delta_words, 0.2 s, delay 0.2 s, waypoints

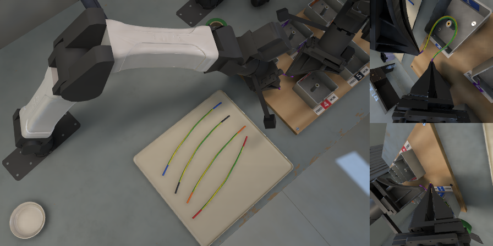R 221 692 314, 55 79 28, -75 61 -25, 3. L 258 695 353, -34 80 -49, 36 60 72, 2. Camera 1552, 0 95 30, 100 0 0

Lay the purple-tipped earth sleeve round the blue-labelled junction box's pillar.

R down 9 near 2 tipaway 1 cw 1 tipleft 3 close 1 L down 3 away 1 tipaway 1 tipleft 1 close 2
